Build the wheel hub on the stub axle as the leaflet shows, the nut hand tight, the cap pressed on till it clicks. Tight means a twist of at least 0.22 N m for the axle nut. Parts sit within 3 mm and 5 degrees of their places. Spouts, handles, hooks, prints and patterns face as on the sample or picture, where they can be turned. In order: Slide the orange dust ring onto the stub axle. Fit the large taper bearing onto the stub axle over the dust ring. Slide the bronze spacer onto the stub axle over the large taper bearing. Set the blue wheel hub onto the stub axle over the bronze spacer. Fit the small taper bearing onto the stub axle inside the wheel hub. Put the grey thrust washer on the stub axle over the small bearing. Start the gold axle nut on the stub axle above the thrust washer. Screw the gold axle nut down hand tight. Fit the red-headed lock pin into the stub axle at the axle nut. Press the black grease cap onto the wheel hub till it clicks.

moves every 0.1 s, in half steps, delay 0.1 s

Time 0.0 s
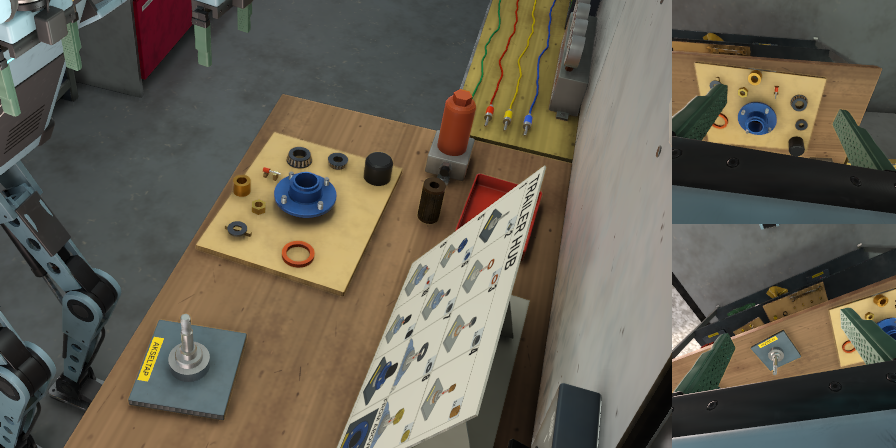C545 R416664470500600500543500590110e385624400 L468684535500600500544500590110e469643611

hold
B501498501
B502493503
B504486505
B505479508
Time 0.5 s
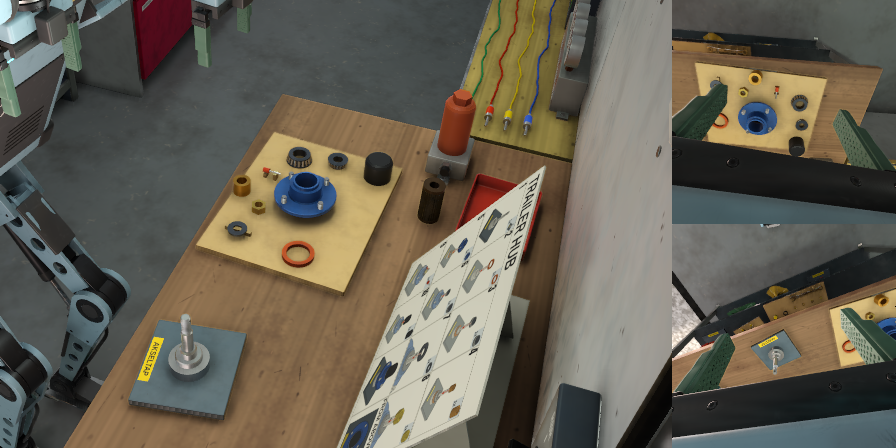C545 R416664468500600499542501591110e386624398 L468685533500600500544500590110e468643609

B507473510
B508469511
B509467512
B510467513
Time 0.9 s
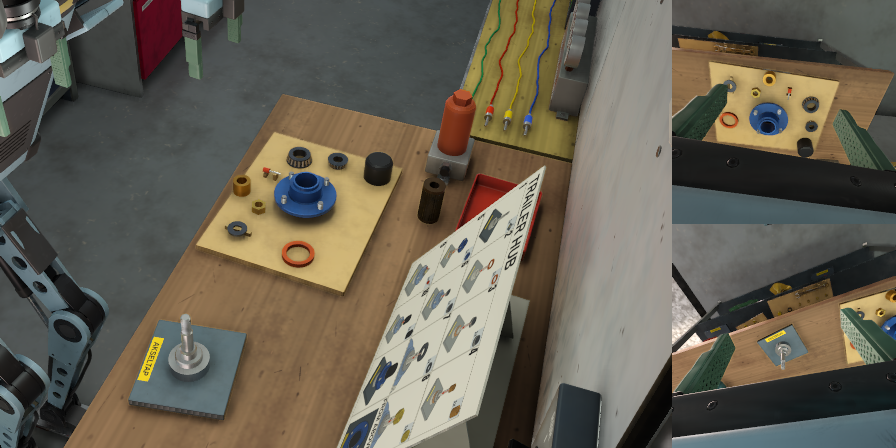C545 R415664455500600500539500592110e387624386 L464684522500600500540500592110e463643599

B509468513
B508470511
B507474509
B506480508
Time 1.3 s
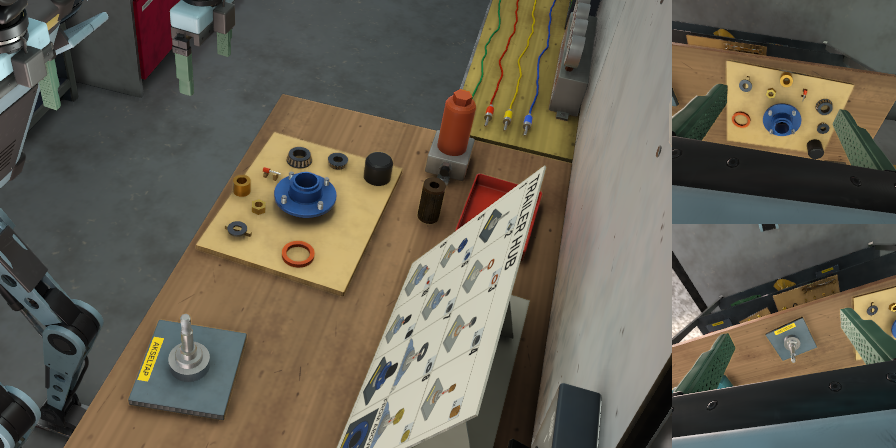C545 R415665444500600500536500593110e390624373 L462684512500600500537500593110e458643589

B504486506
hold
hold
hold
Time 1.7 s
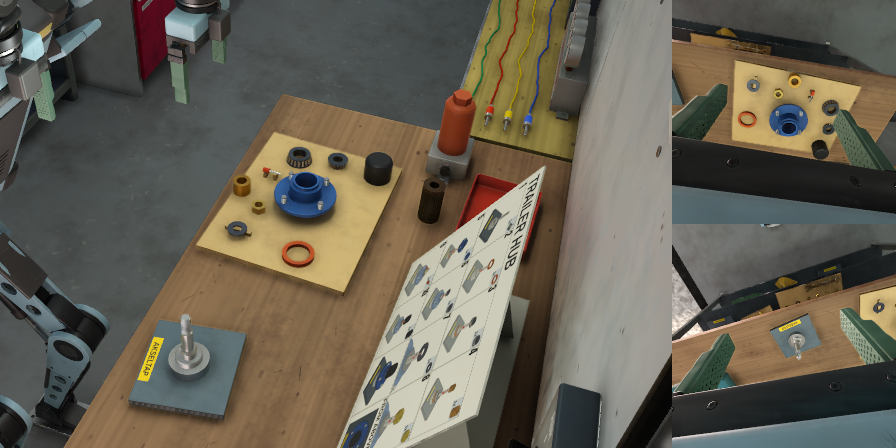C545 R415665441500600500535500594110e391624370 L461684510500600500537500593110e456643586

hold
hold
hold
hold
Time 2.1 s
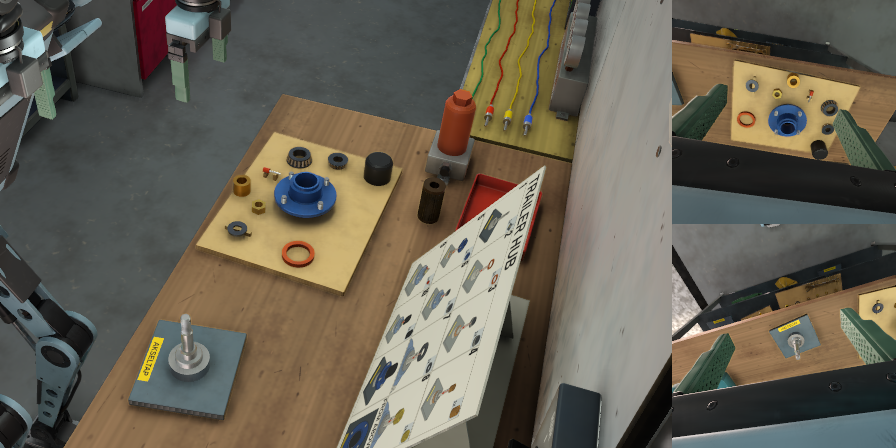C545 R415665442500600500535500594110e391624370 L461684511500600500537500593110e456643587

hold
R495506484 L513510491501494503497
R487512464 L527524478503488508492
R480518443 L546538463505482512500
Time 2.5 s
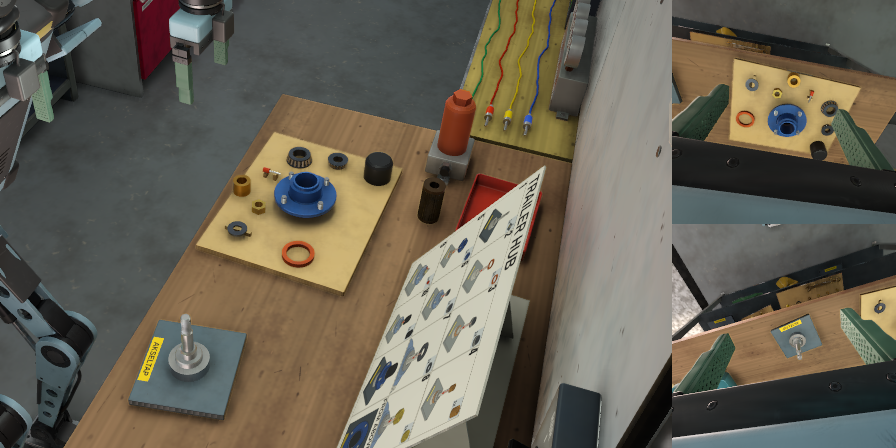C545 R413666439500600500535500594110e388626367 L464687509497600501532500595102e458643584

R474520431e451532446 L560550452504476513494
R478518442e454528454 L567556447503474517500
R486512461 L571560444503474517495
R493506483 L573562445503474517500e537522427
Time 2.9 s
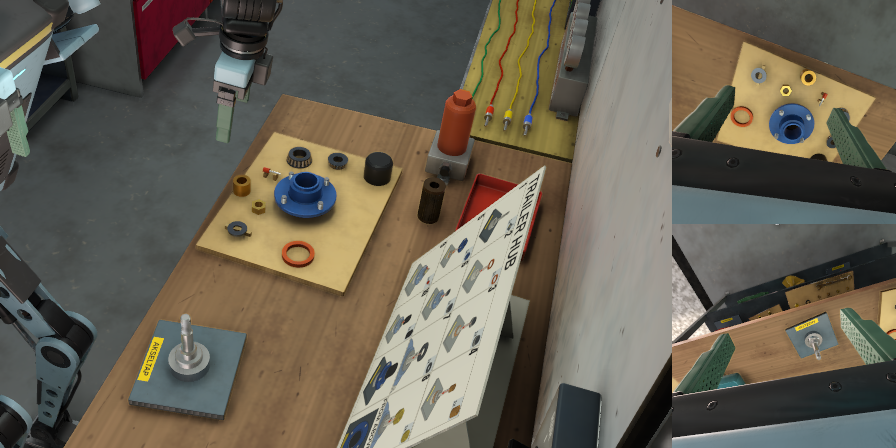C545 R409669426500600500535500594110e380632357 L480700496483598502512500599091e467647571

L571564444502476514494e532524427
L568568445499474515500e530532428
L563572447498472517493e527546429
L558576451498470517500e523554433
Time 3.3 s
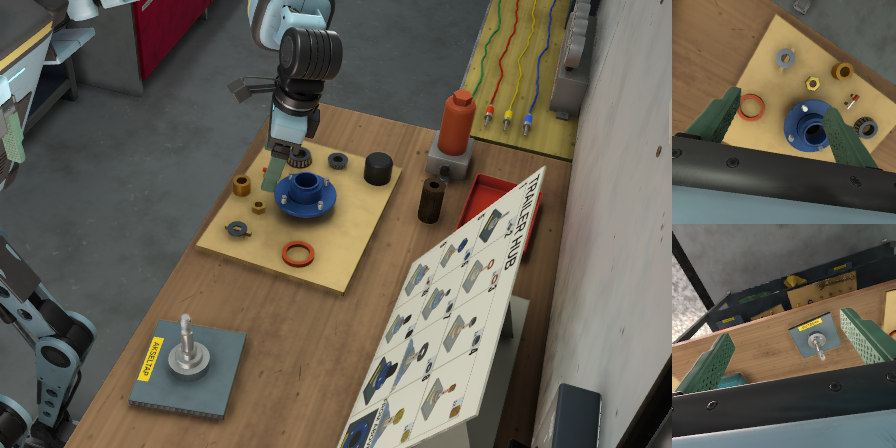C545 R409670426500600500535500594110e379632357 L492713485471596499495500600078e473655555

L548578457497470519494e517556439
L535572466495470518500
L522564478494472517500
L511544488495478511500
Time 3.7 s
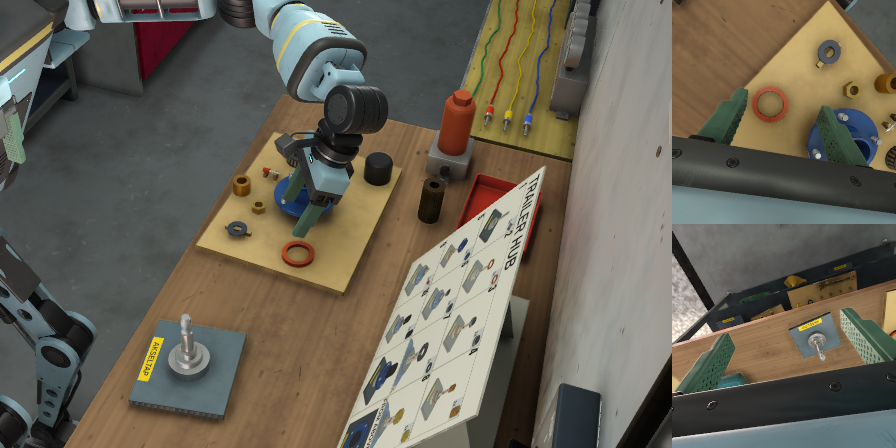C545 R409670426500600500535500594110e379632357 L500728478459591489473500596072e476666544

L503530495496486507500
L501514498
L500504500499498502497
hold
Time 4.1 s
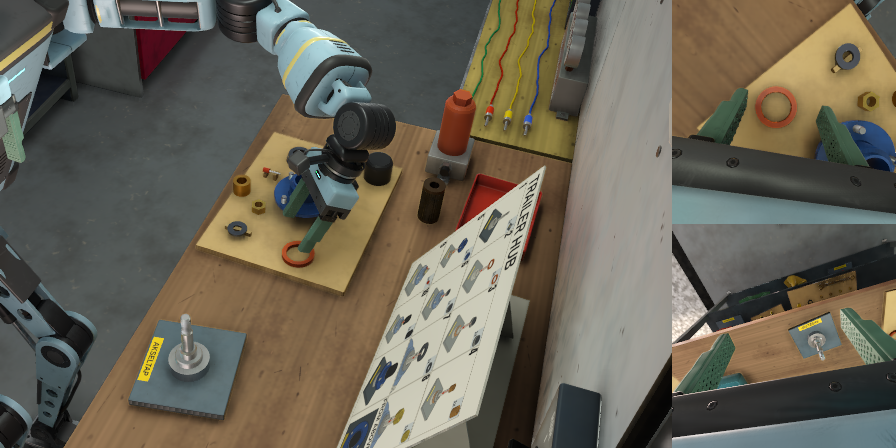C545 R409670426500600500535500594110e379632357 L501732477457589485467500594071e476670544

hold
L500500500
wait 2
L501512498500496500500
L500526496500492500500
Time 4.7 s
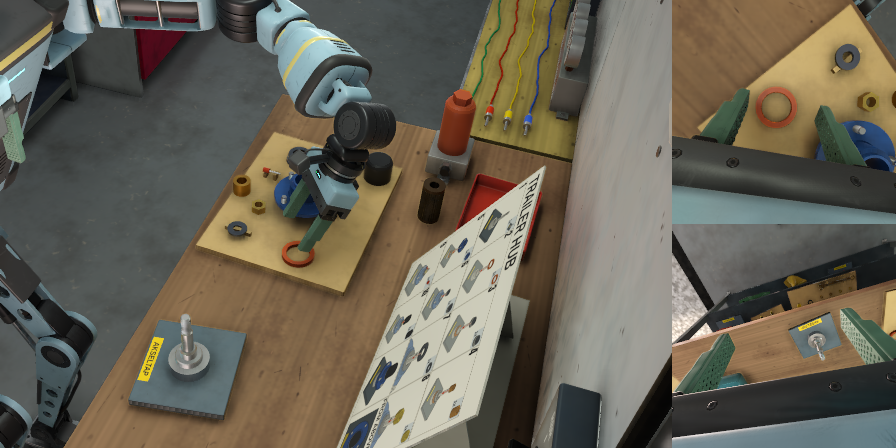C545 R409670426500600500535500594110e379632357 L501732477457589485467500594069e476670544

L500540496500488500500
L502544496500488500500
L501538498500492500500
L500526500
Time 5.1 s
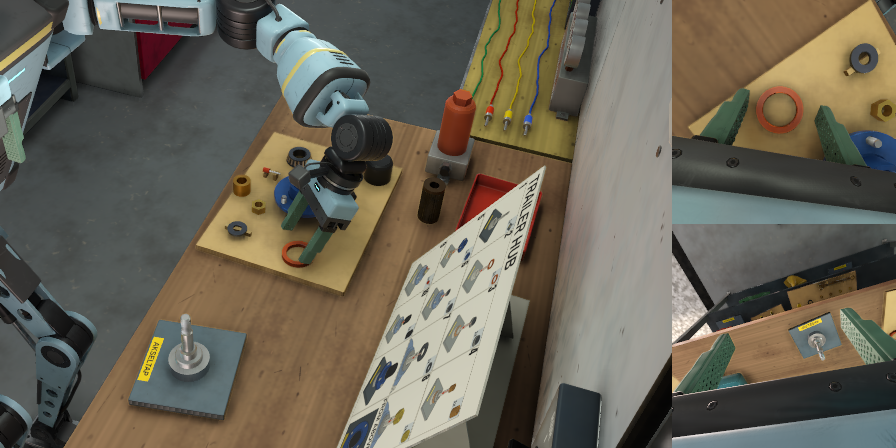C545 R409670426500600500535500594110e379632357 L501741476458589481459500591069e476675544

L500514500
L500508500
hold
L500502500
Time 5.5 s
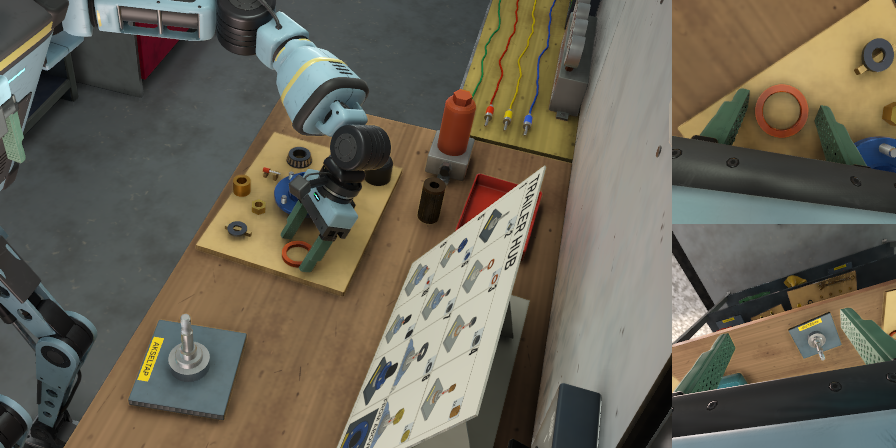C545 R409670426500600500535500594110e379632357 L501743476458589481459500591069e476676544

L500500500501500498477
hold
L500500500500500500500
L500500500
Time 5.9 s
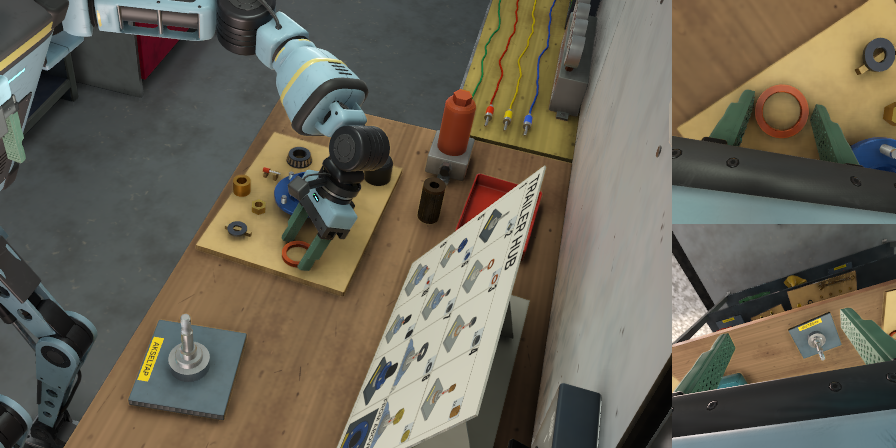C545 R409670426500600500535500594110e379632357 L501743476459589482459500591053e476676544

hold
hold
L499482497e500484500
L496462491e500472500
L482444469
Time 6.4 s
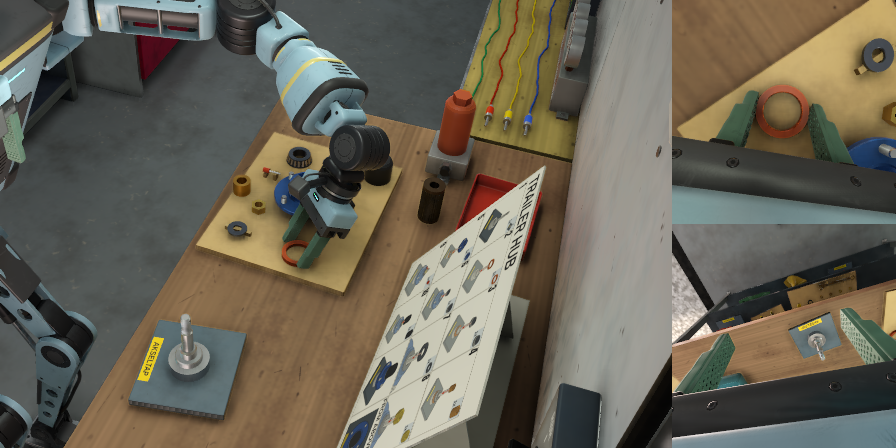C545 R409670426500600500535500594110e379632357 L501741475459589481459500591052e476673544

L464440446
L455442426
L447450415e497470452
L446456412
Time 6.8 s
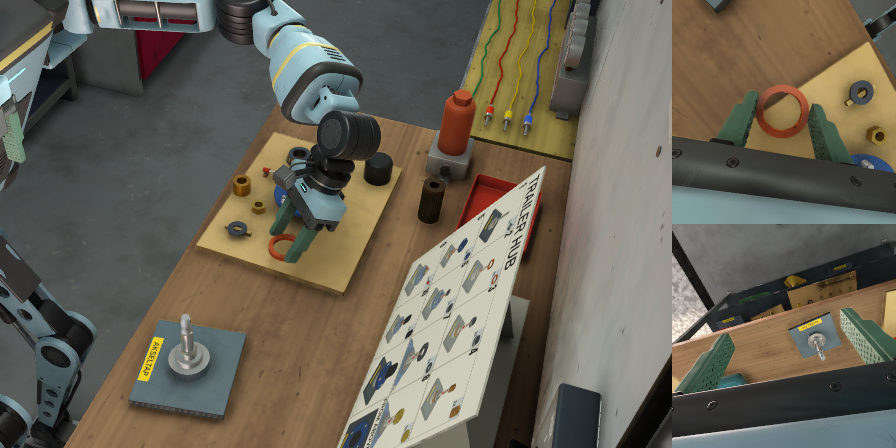C545 R409670426500600500535500594110e379632357 L491728461459589482459500591052e476667537

L446458412
L444458411
L445456409e486478435
L445458409e481478430
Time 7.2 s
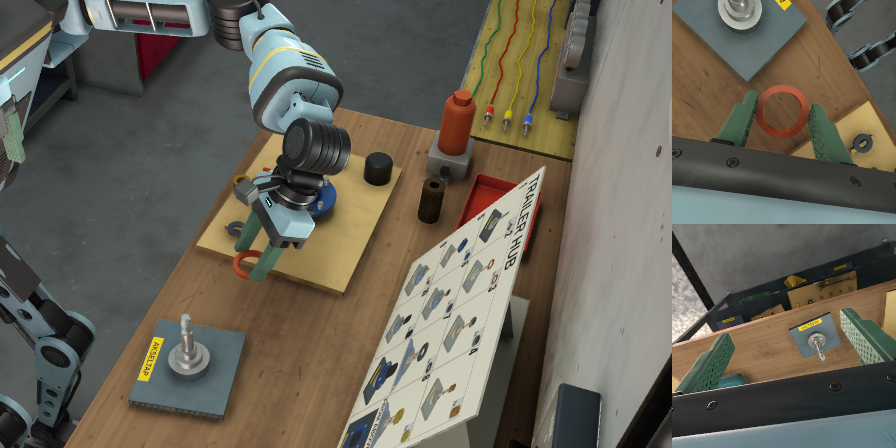C545 R409670426500600500535500594110e379632357 L481720444459589482459499591052e474662523

L446460412e477478430
L447464415e473484428
L450472421e472490432
L464488439e475496447
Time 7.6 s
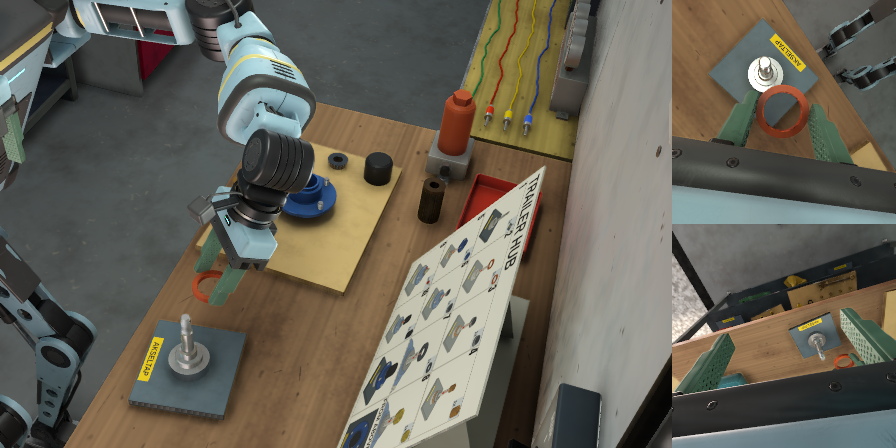C545 R409669426500600500535500594110e379632357 L467711424459589482459499591052e468659508

L477502461
L491504482
hold
hold
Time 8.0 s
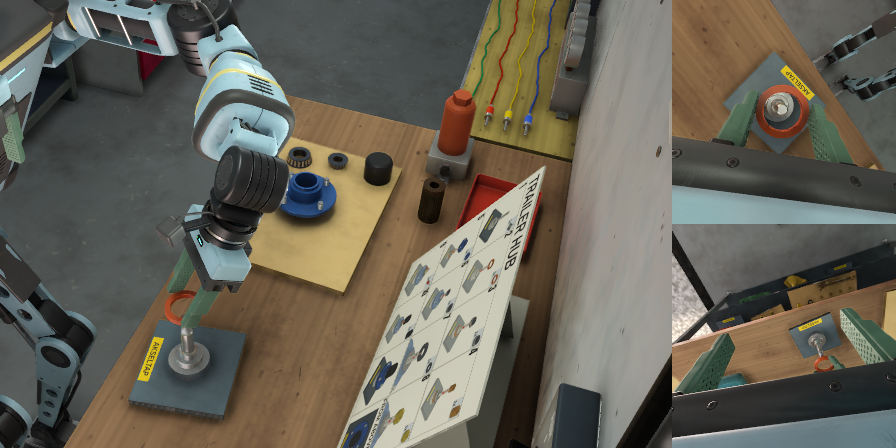C545 R409670426500600500535500594110e379632357 L464711418459589482459499591052e466659503

L499500502
hold
L500502500
L499518502
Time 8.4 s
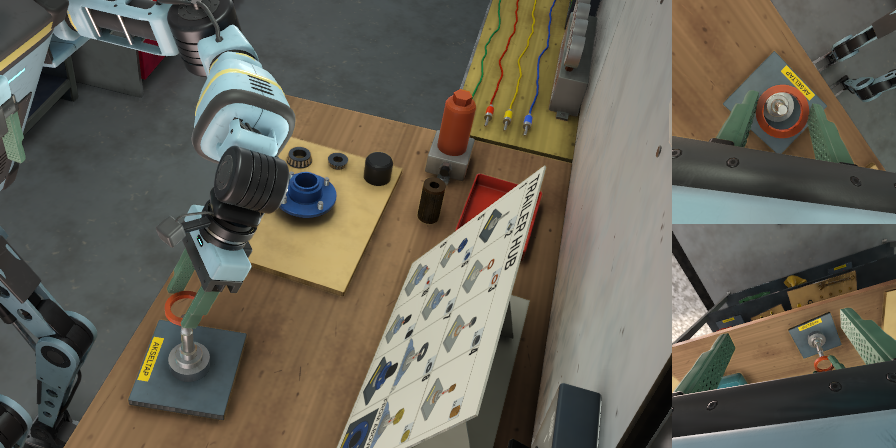C545 R409670426500600500535500594110e379632357 L464711419459589482459499591052e466659503

L496538503
L496562503
L499578502
L499582502e502540501
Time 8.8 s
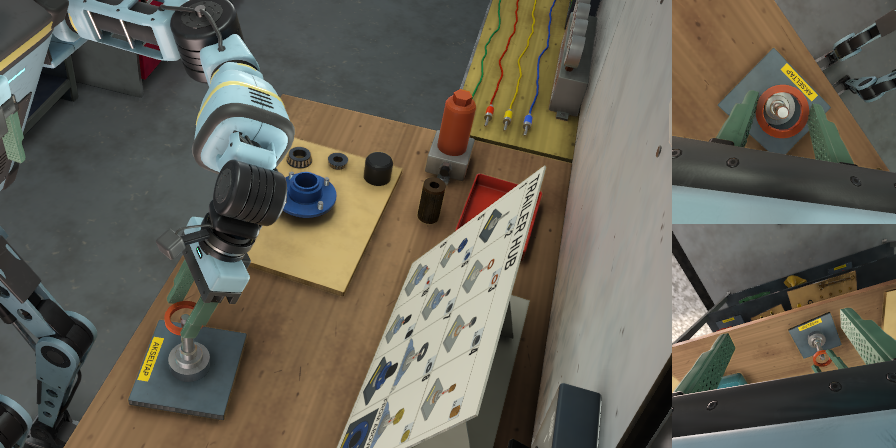C545 R409670426500600500535500594110e379632357 L464724419458589482459499591052e467666503

L502572501498500499500e501534498
L500550500e499524497
L500532500
L500522500
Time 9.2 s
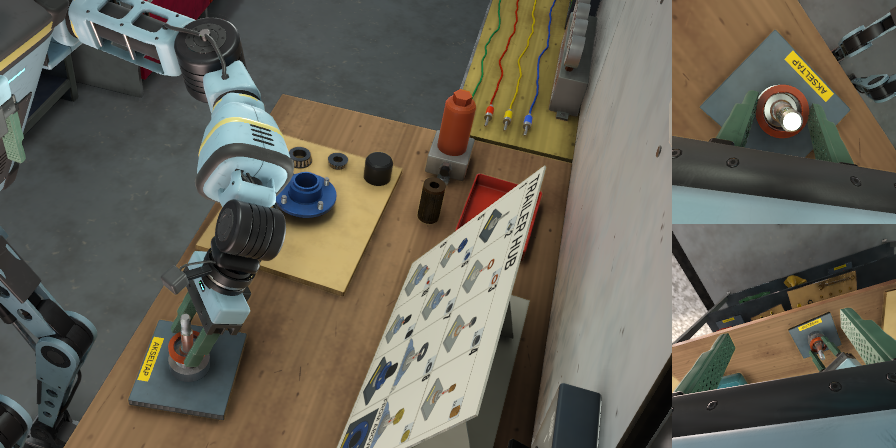C545 R409669426500600500535500594110e379632357 L464735419459589481459500591052e467672503

L500520500
L500512500
L500506500500500500517
L500500500
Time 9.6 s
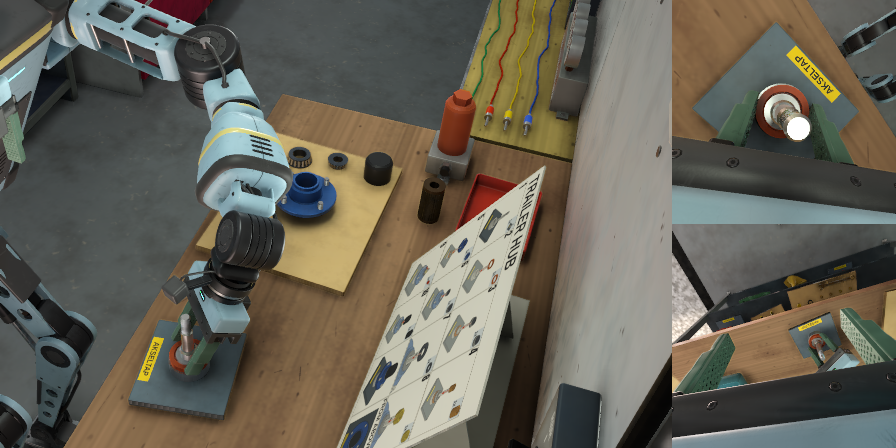C545 R409670426500600500535500594110e379632357 L464738419459589481459500591056e467674502

hold
hold
hold
hold
L501482503501500498500
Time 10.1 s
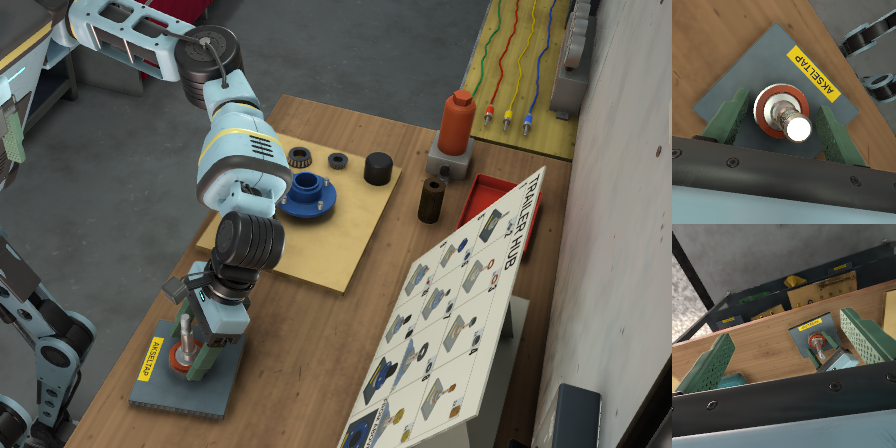C545 R409670426500600500535500594110e379632357 L464738419459589481459500591069e467674502

L503466508502500496497
L512458533503500495500
R500500500 L521462564504500493496e525454562
L529470589505500491500
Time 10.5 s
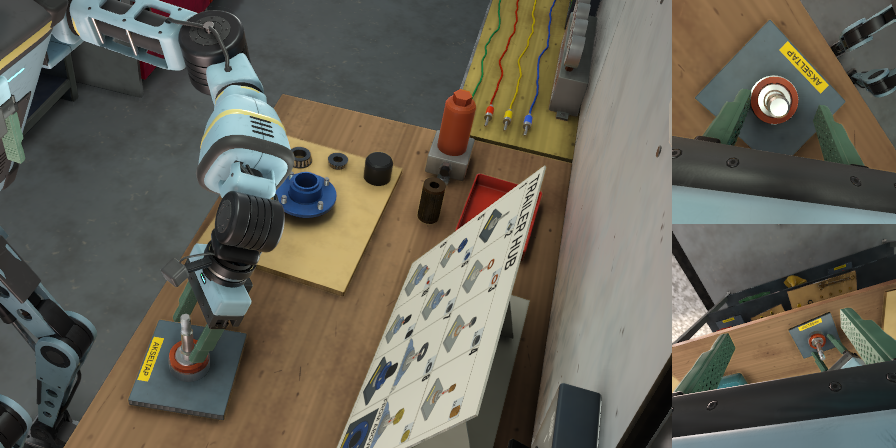C545 R409670426500600500535500594110e379632357 L466730426463591483459500591062e470666510

L531484598505500491495
L532492601506500492500
L534494602506500492496e512474591
L531492603505500491500e507470589
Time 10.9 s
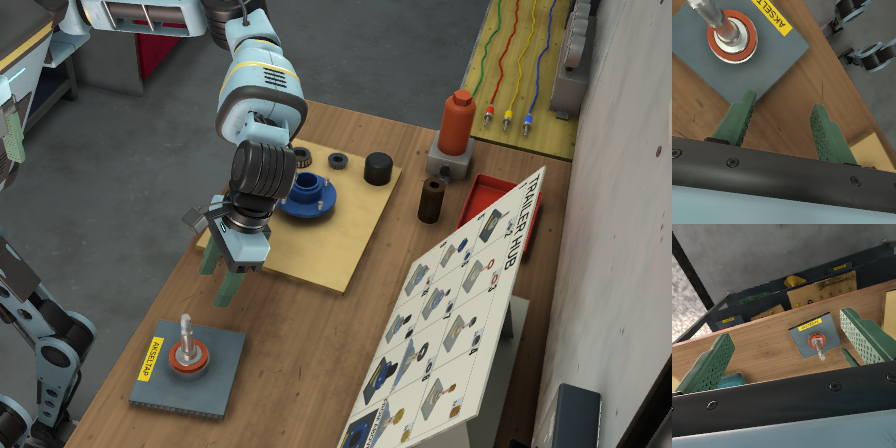C545 R409670426500600500535500594110e379632357 L473728448469594486459500591053e475660529

L531492603505500491496
L532494601505500491500
L534494602506500492495
L534494602506500492500e488484581
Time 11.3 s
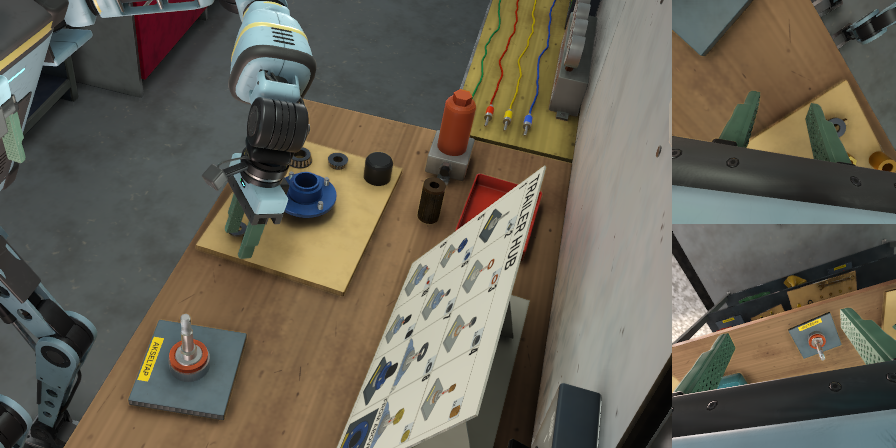C545 R409670426500600500535500594110e379632357 L481726473476597489458500591044e474656549

L534494602505502491496e483484583
L532492601505502491500e479490581
L532492601506500492496e475492577
L534494602507500490500
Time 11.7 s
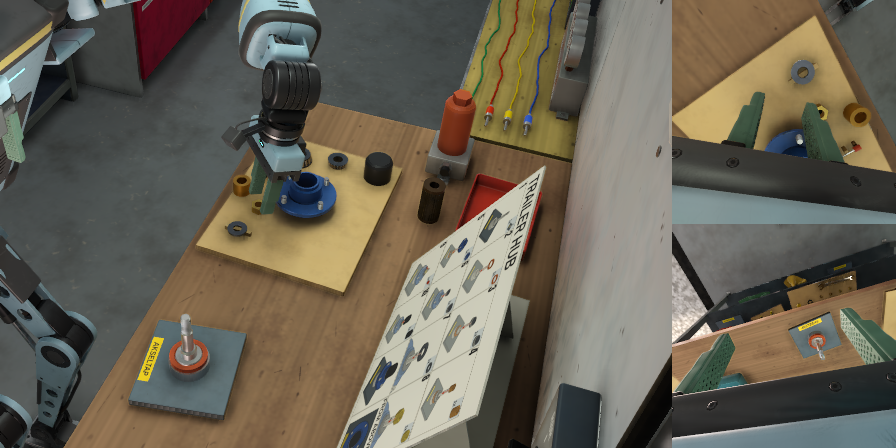C545 R409669426500600500535500594110e379632357 L488725492482598492459500591036e470654567

L534494602505500489495
L531492603505500491500
L531494603505500491496
L532502601505500491500e465508561
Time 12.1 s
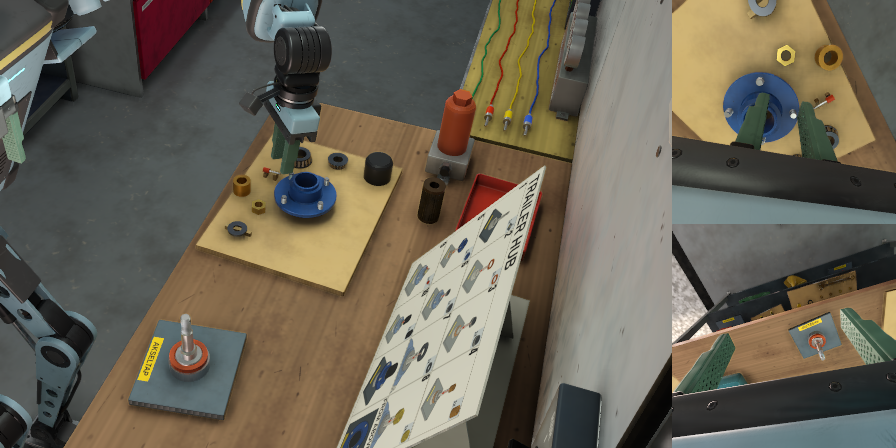C545 R409670426500600500535500594110e379632357 L496723517491599495459501591027e463656583

L533510599507500490494e467510553
L529530584507500490500e471516544
L521550564505500489500e479522532
L512548538505500491500
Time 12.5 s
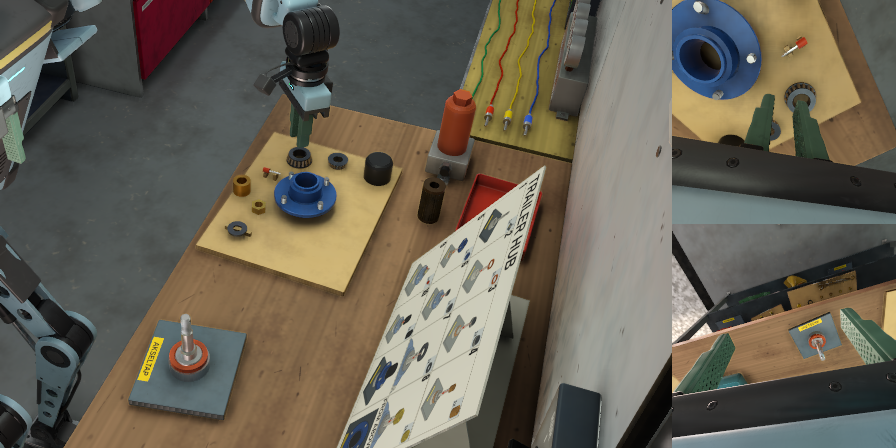C545 R409670426500600500535500594110e379632357 L502731533498600499459500591021e457659593

L506534514504500493500
L501520503
hold
hold
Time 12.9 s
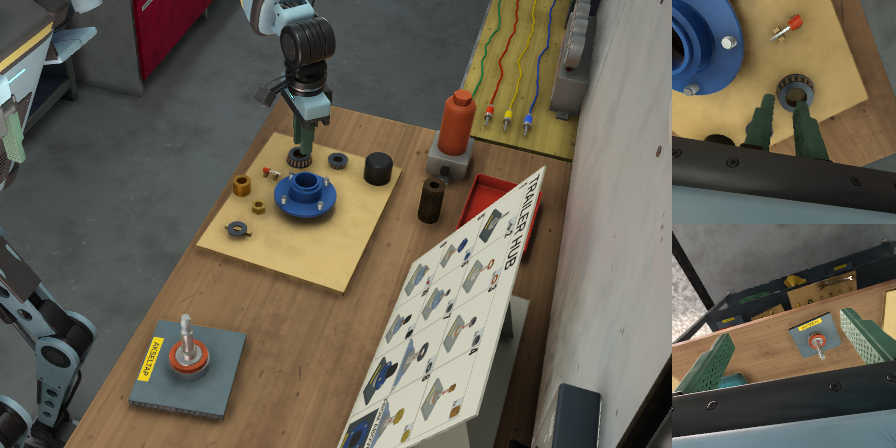C545 R409670426500600500535500594110e379632357 L502734534500600500459500591021e457661594

hold
L502510501
L504522502
L502530501
L500528500
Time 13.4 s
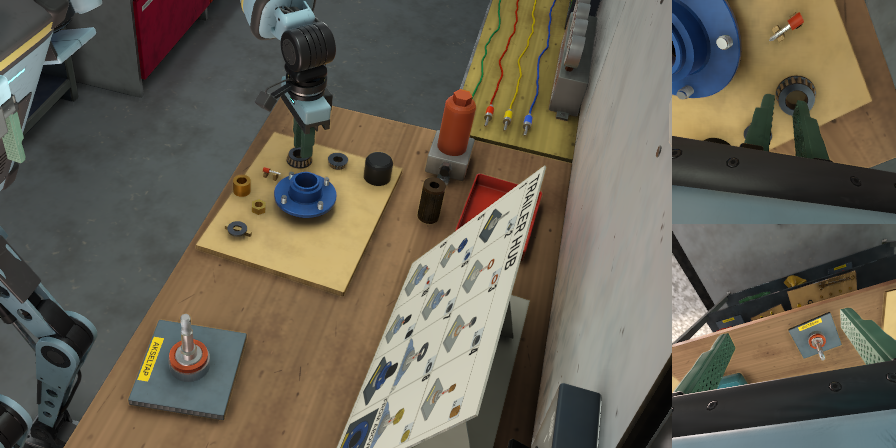C545 R409670426500600500535500594110e379632357 L502739534500600500459500591021e457662593

L500524500
L500522500
L501514498
L501508498
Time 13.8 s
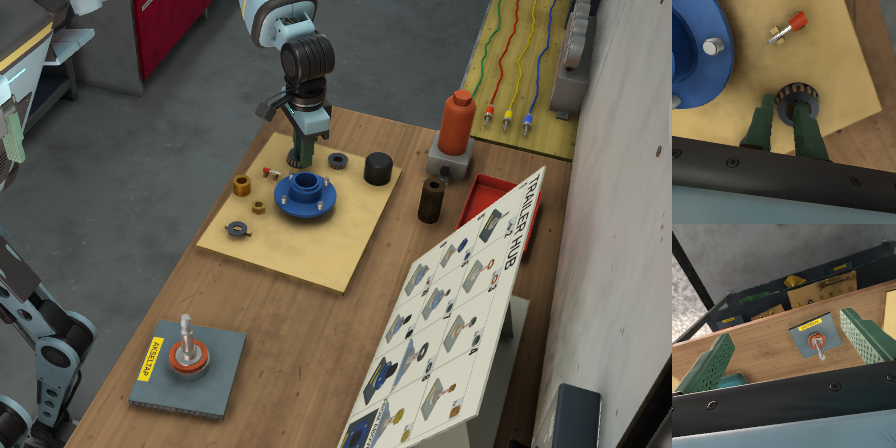C545 R409670426500600500535500594110e379632357 L502743534500600500459500591021e458664592

hold
hold
L500500500500500500490
hold
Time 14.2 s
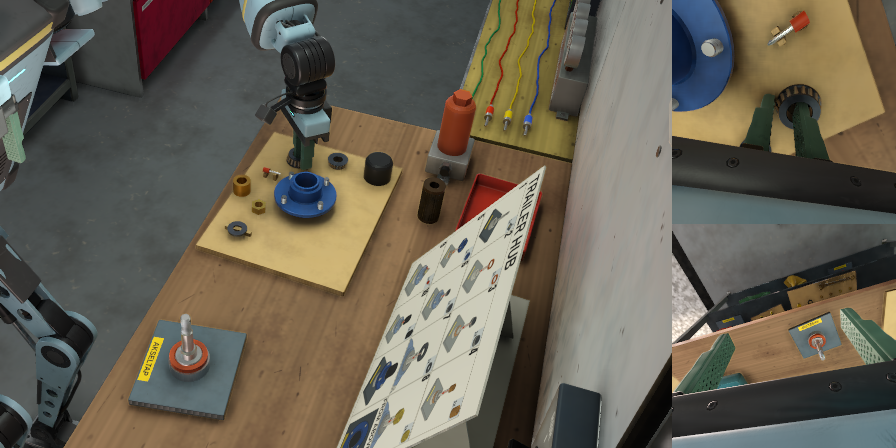C545 R409670426500600500535500594110e379632357 L502743534500600500459500591015e458664592

hold
hold
hold
hold
L500482500
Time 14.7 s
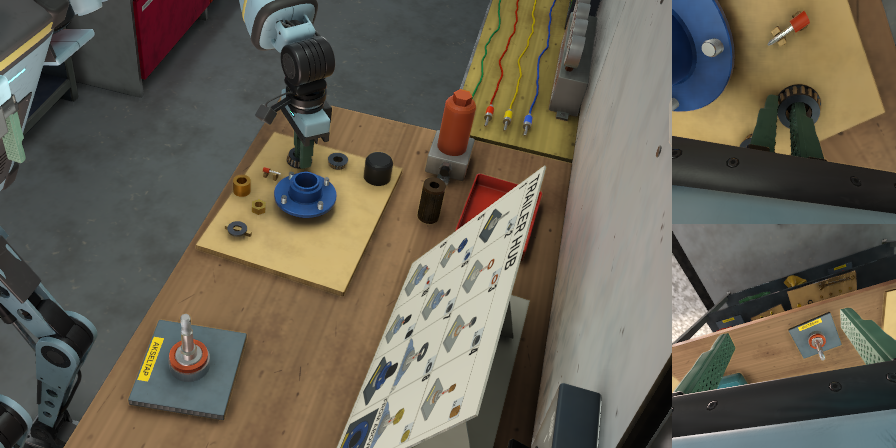C545 R409670426500600500535500594110e379632357 L502743534500600500459500591014e458664592

L494464495
L474454476e497480501
L452456453e503476495
L436468436e505478485
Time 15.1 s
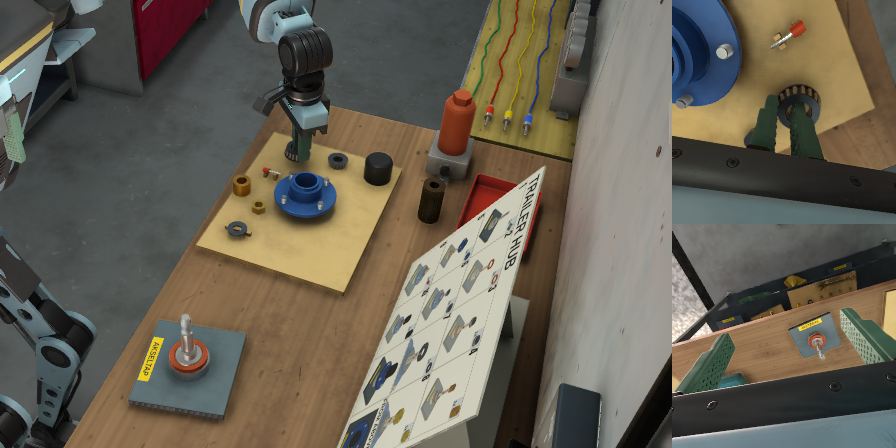C545 R409669426500600500535500594110e379632357 L499736531500600500459500591014e457660592

L429484428e517484475
L428496430e521488468
L434500435e522488464
L449512454499500502500e518496473
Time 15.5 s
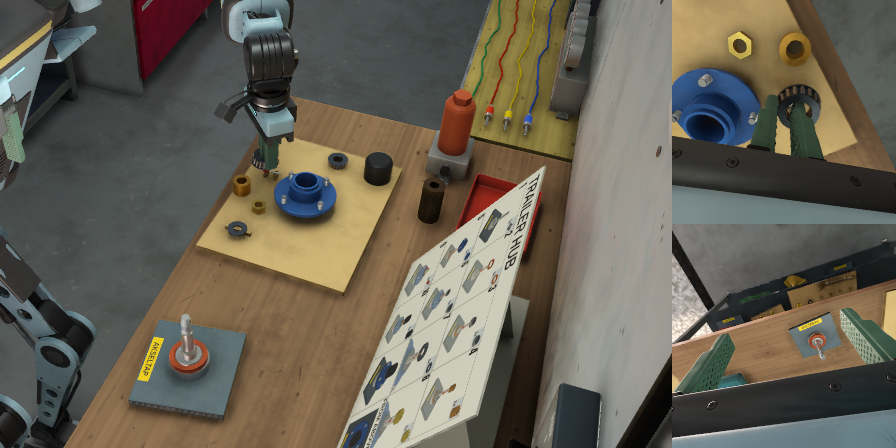C545 R409670426500600500535500594110e379632357 L482733515500600501459499591014e462657586

L471514469e513498478
L488516487
L497514496
L500508500
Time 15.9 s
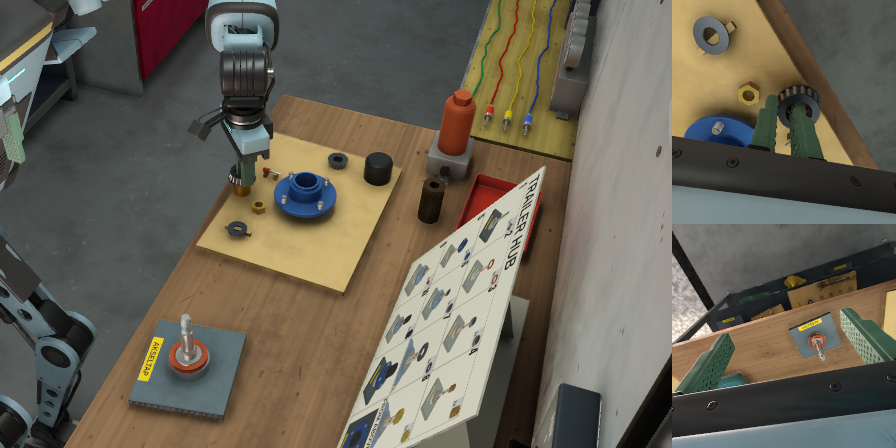C545 R409670426500600500535500594110e379632357 L478736511500600500459500591014e464657583

L499508502500500500510
L500504500500500500505
hold
hold
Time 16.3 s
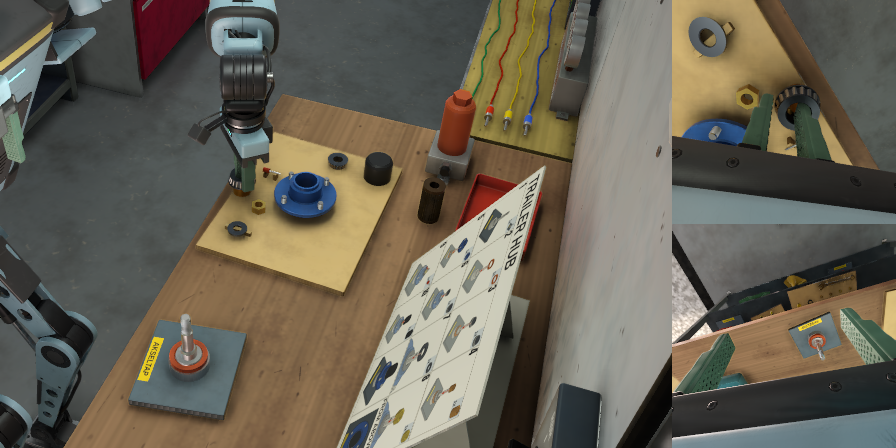C545 R409670426500600500535500594110e379632357 L478737511500600500459500591019e464658583

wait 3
L502502501
hold
L499492502
L499478502500500500525
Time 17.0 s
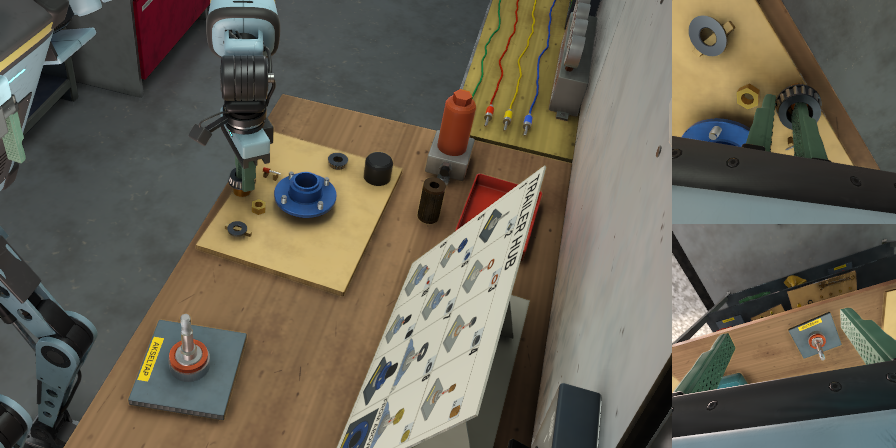C545 R409670426500600500535500594110e379632357 L478737511500600500459500591019e464658583

L498470504
L495470509500500500538
L493482514
L491494518
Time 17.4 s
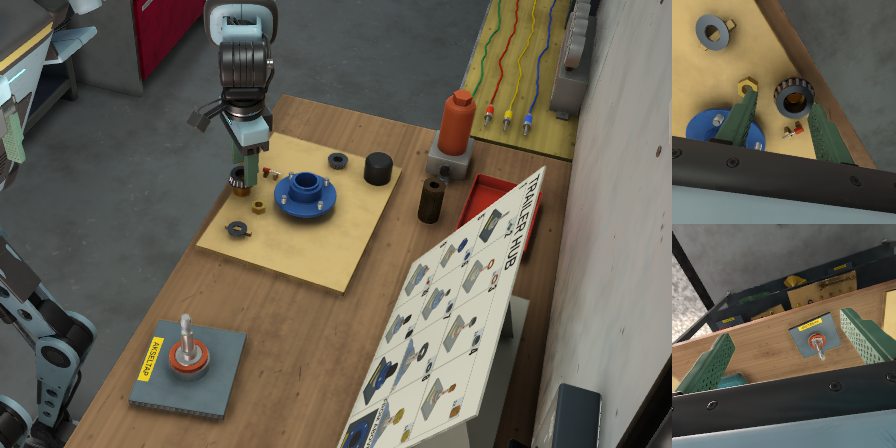C545 R409670426500600500535500594110e379632357 L477731513500600500459500591063e462656586

L494500512
hold
hold
L499516502
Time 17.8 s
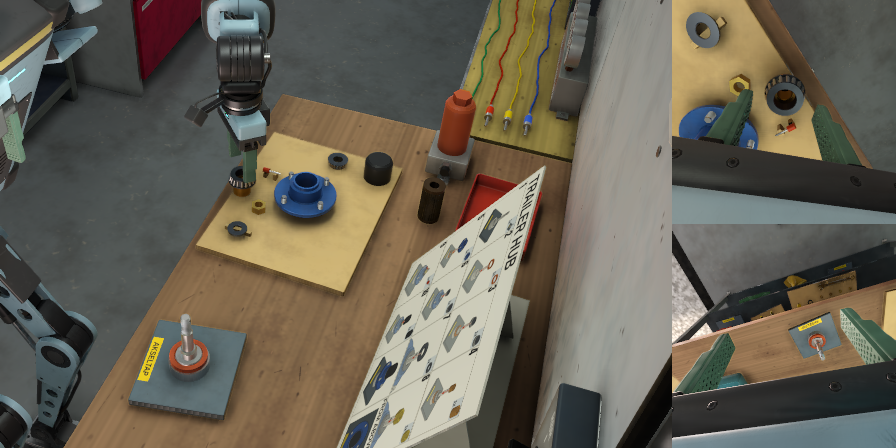C545 R409670426500600500535500594110e379632357 L476731514500600500459500591063e461657587

L500530504
L501534503e504506496
L502530501
L500520500
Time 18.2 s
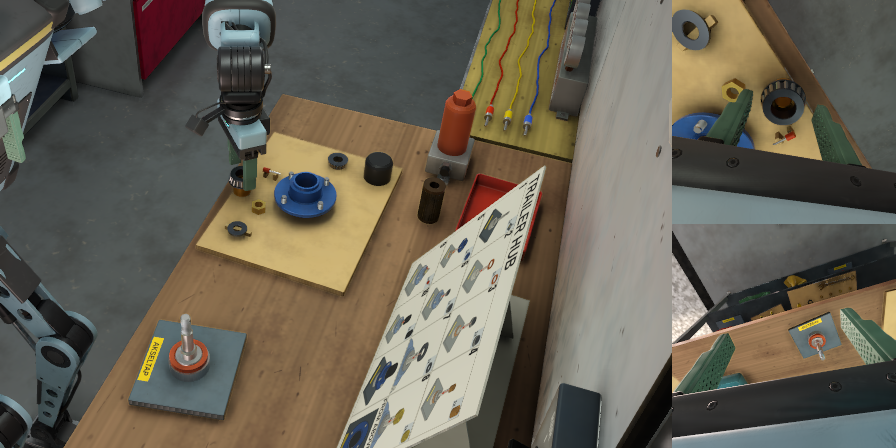C545 R409669426500600500535500594110e379632357 L476738515500600500459500591063e461658587

L500510500
L500502500
hold
L500500500500500500478
hold
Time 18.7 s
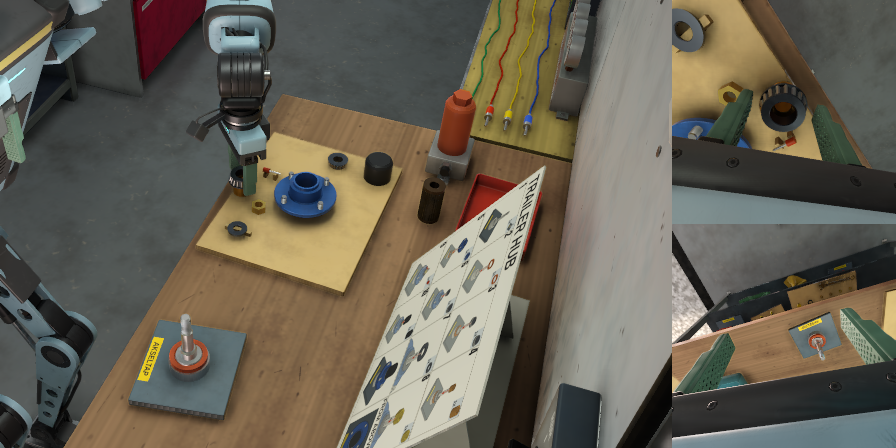C545 R409670426500600500535500594110e379632357 L476739515500600500459500591062e462659586

hold
hold
hold
hold
L499482497
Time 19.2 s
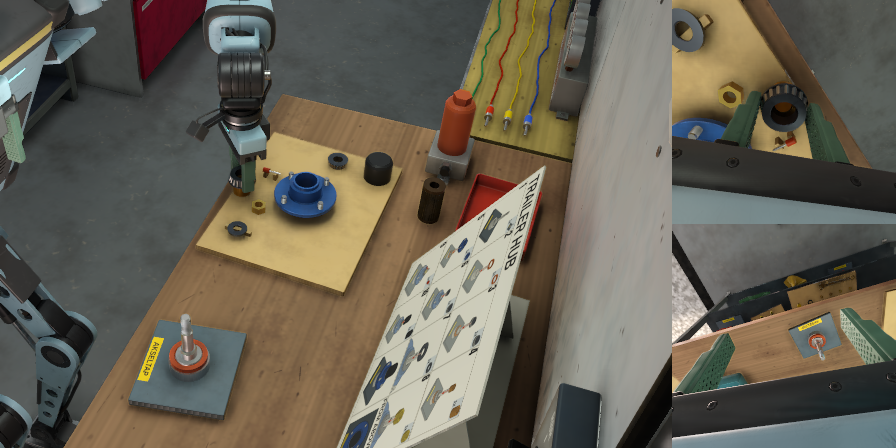C545 R409670426500600500535500594110e379632357 L476739515500600500459500591047e462659586

L499462488
L496450460
L493450429
L491458406e537466413
